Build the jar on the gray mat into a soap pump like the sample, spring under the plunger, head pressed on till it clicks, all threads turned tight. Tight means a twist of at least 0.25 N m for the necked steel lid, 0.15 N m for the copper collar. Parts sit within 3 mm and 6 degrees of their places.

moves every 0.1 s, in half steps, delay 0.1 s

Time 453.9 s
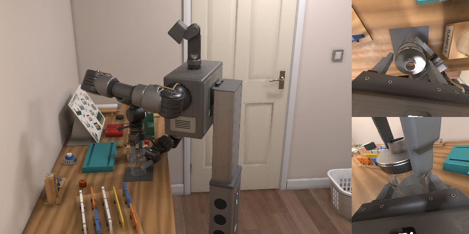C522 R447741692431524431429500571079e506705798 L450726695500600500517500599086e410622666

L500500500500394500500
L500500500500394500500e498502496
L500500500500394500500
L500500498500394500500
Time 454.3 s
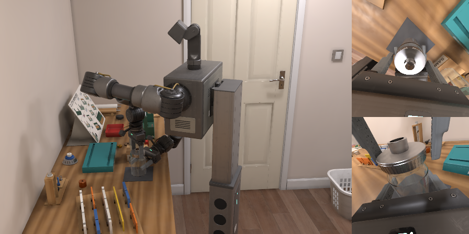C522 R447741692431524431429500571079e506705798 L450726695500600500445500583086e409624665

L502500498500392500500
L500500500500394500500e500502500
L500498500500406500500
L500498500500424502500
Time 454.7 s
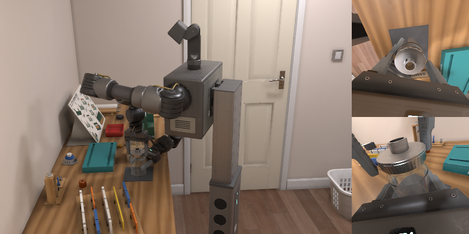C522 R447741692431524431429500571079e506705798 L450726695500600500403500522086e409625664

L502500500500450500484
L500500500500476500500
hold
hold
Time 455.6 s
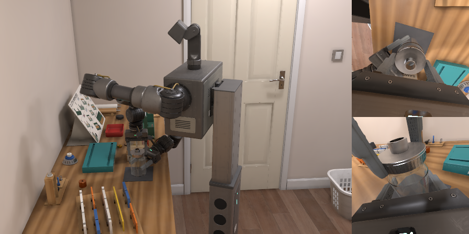C522 R447741692431524431429500571079e506705798 L450726695500600500400500498074e409625664

L500500500500568502500
L498500500500578500500
L498500500500580500500e500492500
L500500500500580500500
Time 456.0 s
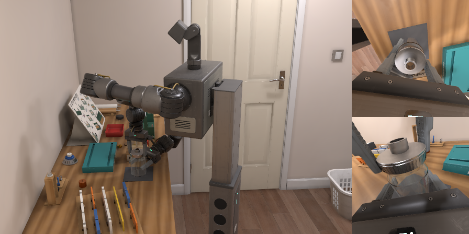C522 R447741692431524432429500571079e506705798 L450726695501600500411501545074e409625664

L500500500500580502500
L500500500500582502500
L498500500500582500500e502492504
L498500500502582500500
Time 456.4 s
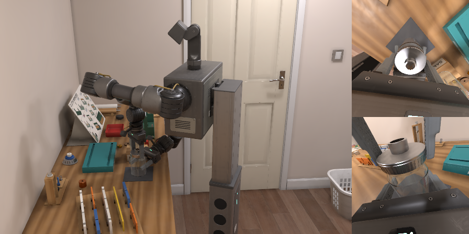C522 R447741692431524432430500571079e506706798 L450726695500600499456501590074e409624665

L500500500502584500500
L500500500500584500500
L500500500500584500500
L502500500500578500505e505488507
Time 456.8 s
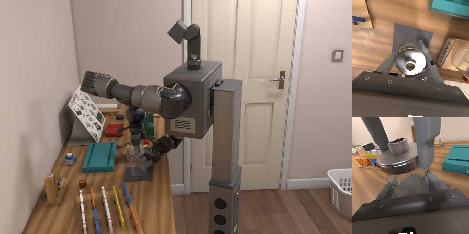C522 R447741692430524433431500572079e507706797 L450726695500600500504500600074e409623665

L502500500500566500500
L500500500500546500500
L500500500500524500500
L500500500500510500500
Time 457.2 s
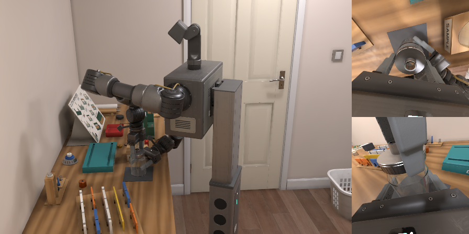C522 R447741692430524433431500572079e507706797 L450727695500600500541500591074e410621666

hold
hold
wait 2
L500500500500504500513
hold
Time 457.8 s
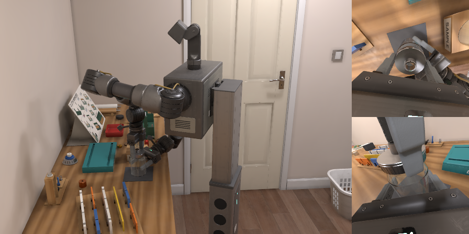C522 R447741692430524432430500572079e506706798 L450727695500600500543500590074e410621666

hold
hold
hold
hold
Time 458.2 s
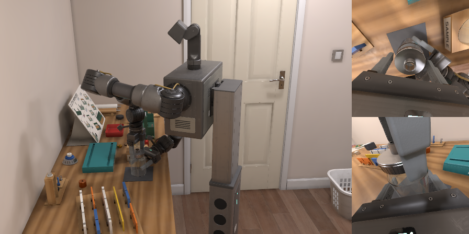C522 R447741692432524431429500570079e506705798 L450727695500600500544500590087e410621666

L500490500
L500472500
L498452498
L495436495500498500500
L478438483500490500460
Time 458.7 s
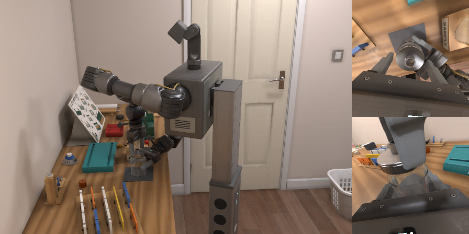C522 R447741692432524431429500571079e506705798 L450721695500600500544500590087e410617665

L449450464500478500460
L425468447500468500460
L411478437500464500464
L405482435500462500500
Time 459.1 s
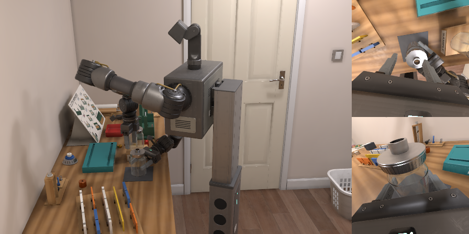C522 R447741692431524431429500571079e506705798 L441711689500600500531500595060e407607651

L405484435500460500500e487484385
L407486435500460500500
L407486435500460500500
L407490435498460500500
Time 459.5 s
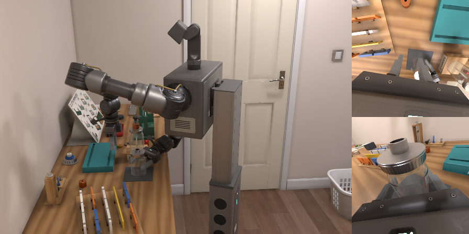C522 R447741692431524431429500571079e506705798 L421707675500600500504500600038e404605627

L407494435498462500500
L405500435500462502500
L405502435500462502500e509508440
L405506435500460500500e508508453
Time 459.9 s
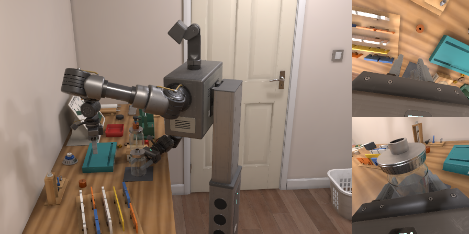C522 R447741692431524431429500571079e506705798 L402706662500600500476500597038e405606609

L405508435500460500500
L405512435498460502500
L407516435498462502500
L409516435500462500500
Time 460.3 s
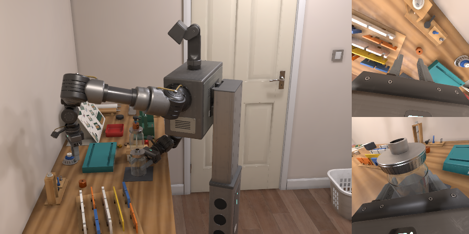C522 R447741692431524431429500571079e506705798 L382708649500600500449500586038e406609600

L407514435500462500500
L420512444498466502500
L438510459498474502500
L463506477500484502500
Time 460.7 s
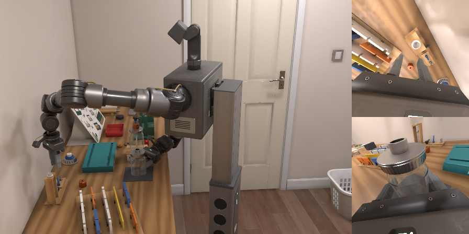C522 R447741692431524431429500571079e506705798 L363711636501600500428500570038e405614599

L485502492
L498500498
hold
hold
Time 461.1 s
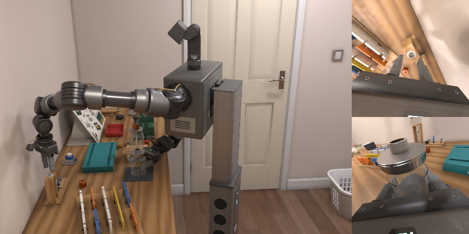C522 R447741692431524431429500571079e506705798 L358712632500600500423500564038e404615600

hold
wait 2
L498506500
L496516502
L496526502
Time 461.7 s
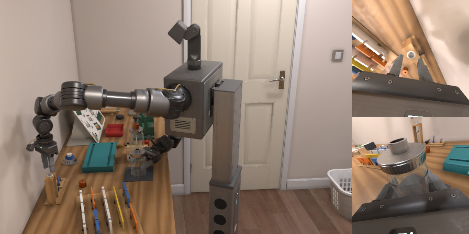C522 R447741692431524431429500571079e506705798 L358712633500600500423500564038e404616600

L496532502
L498528500
L500520500
L500510500
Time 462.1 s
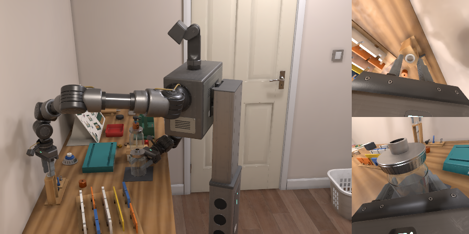C522 R447741692431524431429500571079e506705798 L358718633500600500424500564038e403619601

hold
hold
L500500500500500500476
hold
hold
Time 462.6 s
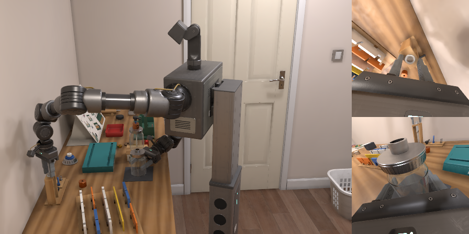C522 R447741692431524431429500571079e506705798 L358719633500600500423500564038e403620602

hold
hold
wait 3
L500480500
L500460500
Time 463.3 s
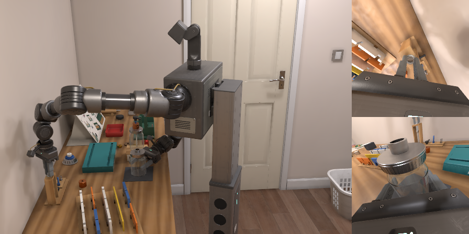C522 R447741692431524431429500571079e506705798 L358719633500600500423500564018e403620602

L500440500
L502428500
L500422500
L500424500
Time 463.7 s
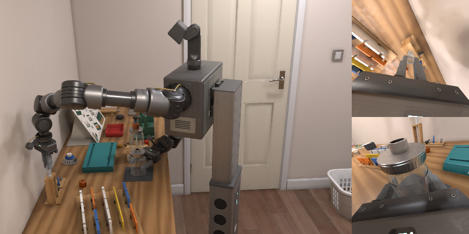C522 R447741692431524431429500571079e506705798 L358708633500600500423500564018e405614600

L500426500
L500424500
L502424502
L509428507500498498500
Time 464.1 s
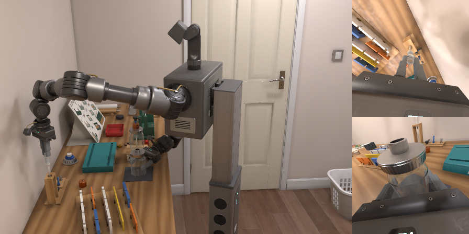C522 R447741692431524431429500571079e506705798 L358692633500600500424499564018e407604600

L535442524500494498500
L562458543500490500500e519462488
L583472554500486500500
L592478561500486500500
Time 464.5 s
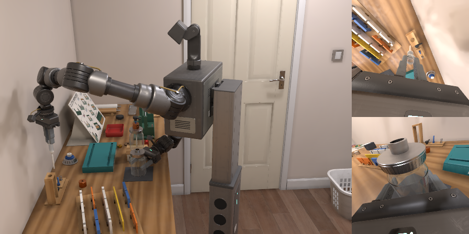C522 R447741692432524431429500571079e506705798 L364680638500600500421500561018e411596599

L595484565500484498500
L595486565500484498500e510470515
L595490567500484498500e511466523
L597492564502484498500e506476528
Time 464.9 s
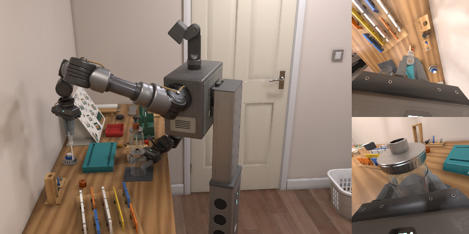C522 R447741692431524431429500571079e506705798 L384676651499600500415500552018e413591599

L599496566502484498500e500484534
L597500566502486498500
L597506566500486498500
L597510566500484498500
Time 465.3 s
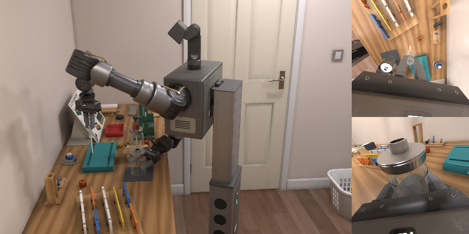C522 R447741692431524431429500571079e506705798 L404675664499600500409500542018e414587606

L597514568500484500500
L597518566502484500500e499492585
L597520564502484498500
L595522565502484498500
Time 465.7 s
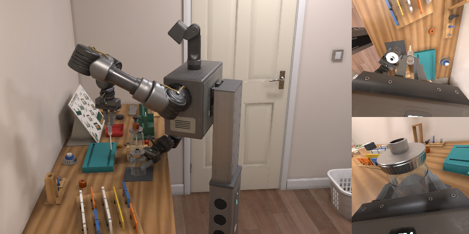C522 R447741692431524431429500571079e506705798 L424678677499600499405499532018e413585622

L595522565500484498500
L593522563500486498500
L575516549500488500500
L551510534502492500500
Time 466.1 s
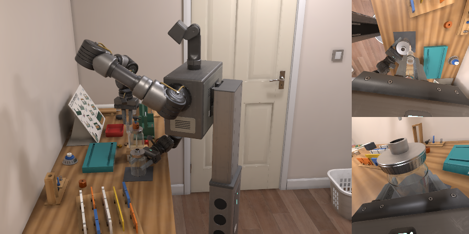C522 R447741692431524431429500571079e506705798 L445683692500600499402500520018e416585648

L526506517e512498529
hold
hold
hold
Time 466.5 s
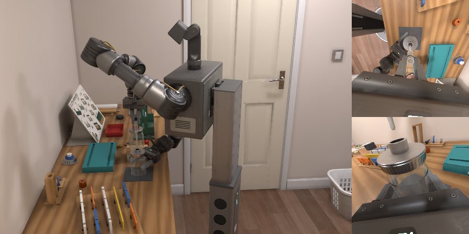C522 R447741692431524431429500571079e506705798 L450684695500600500402500518018e417585652

hold
hold
hold
L500512498500498500500
L500528498
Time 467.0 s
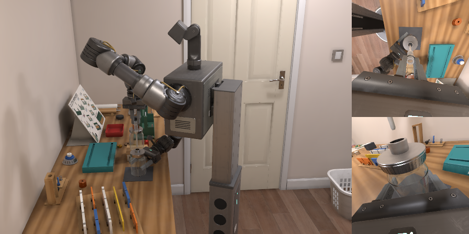C522 R447741692431524431429500571079e506705798 L450684695500600500402500518018e417585651

L500552498
L500570500
L500582500
L500580500
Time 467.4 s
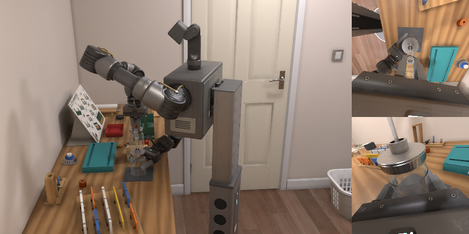C522 R447741692431524431429500571079e506705798 L450696695500600500401500517018e414593656

L500566500500494500500
L502546500500486500500e494536519
L502526498500476502500
L500514498500466502500
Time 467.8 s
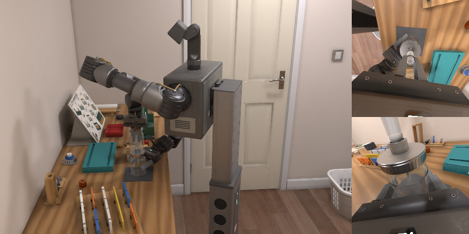C522 R447741692431524431429500571079e506705798 L450708695500600500401500510018e411605661

L500510500500462500500
L500510500500460500500
L500510500500460500500
L500510500500460500500
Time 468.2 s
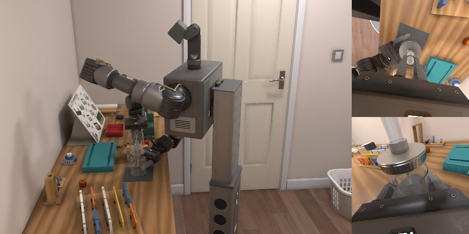C522 R447741692431524431429500571079e506705798 L450710695500600500401500483018e411608662

L500508500500460500500
L500508500500460500500
L500510500500462500500
L500510500500462500500e501504504
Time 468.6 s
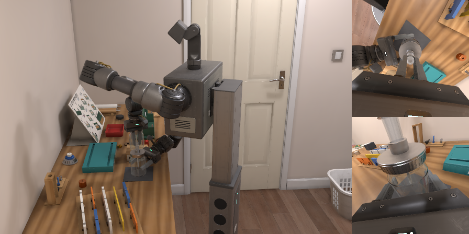C522 R447741692431524431429500571079e506705798 L450712695500600500410500456018e410610662

L502508498500466500500
L502506498500472500500
L500504500500484500500
hold
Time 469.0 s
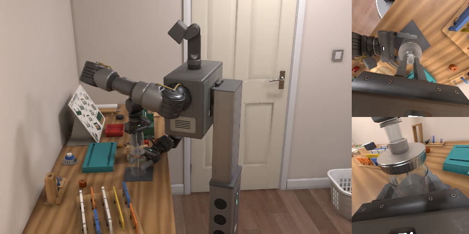C522 R447741692431524431429500571079e506705798 L450714695500600500423500437018e410611663

L500500500
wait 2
L500502500500490500500
L500506500500480500500
L500510500500470500500
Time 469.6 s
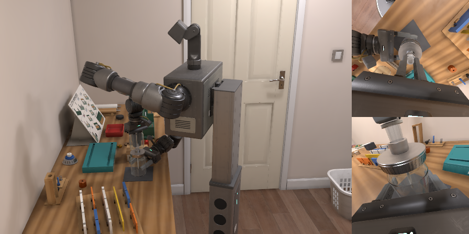C522 R447741692431524431429500571079e506705798 L450714695500600500425500434018e410612663

L500512498500466500500
L500514498500464500500
L500514500500464500500
L500512500500468500500
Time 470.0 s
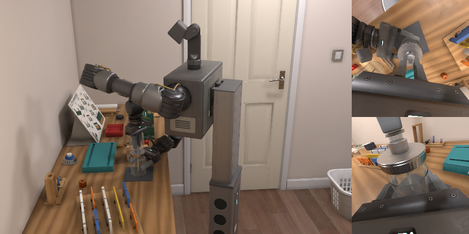C522 R447741692431524431429500571079e506705798 L450717695500600500442500419018e410615663

L502508500500476502500
L502504500500486502500
hold
L500504500
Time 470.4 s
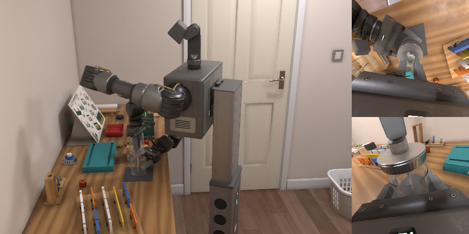C522 R447741692431524431429500571079e506705798 L450718695500600500457499410018e410616664

hold
hold
L500504500500500500512
hold
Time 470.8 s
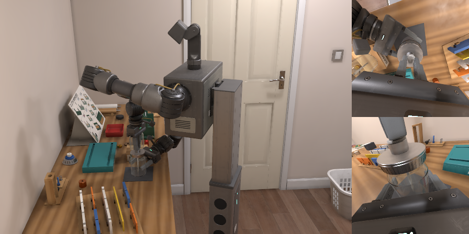C522 R447741692431524431429500571079e506705798 L450718695500600500458500409018e410616663

hold
hold
L502490500
L502474500
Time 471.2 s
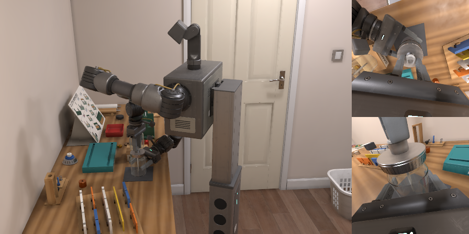C522 R447741692431524431429500571079e506705798 L450719695500600500458500409030e410617664

L488462498502496500500e501460480
L467460492502490502500
L440476487501480504500
L415504483501472504500
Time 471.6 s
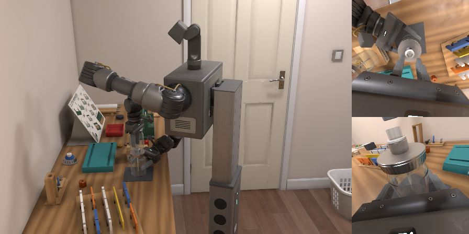C522 R447741692431524431429500571079e506705798 L447712694499600501461500408030e409610659

L401526480501466506500
L394532477503464506500
L397530479503464508500
L397530479501466508500e486520455
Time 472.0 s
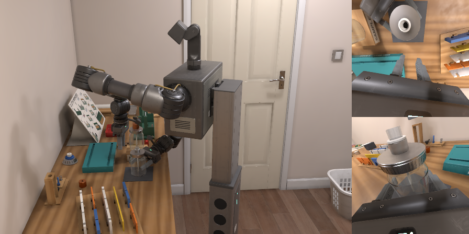C522 R447741692432524431429500571079e506705798 L425716690495600501486500401030e403615643

L398530479499466508500e490518467
L398530479499466506500e490524469
L397532479499466506500e493524477
L397530479499464508500
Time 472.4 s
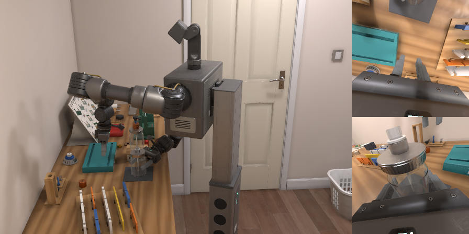C522 R447741692431524431429500571079e506705798 L407722686491600499508500400030e402618638

L398530477499464508500
L398528477499464508500
L398530479499466508500
L398530479497466506500
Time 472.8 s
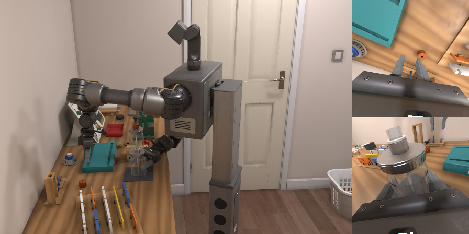C522 R447741692431524431429500571079e506706798 L385728681487599495533500406030e401624636

L398530479497466506500
L399528481497466506500
L413526483497470506500
L436518488499478506500
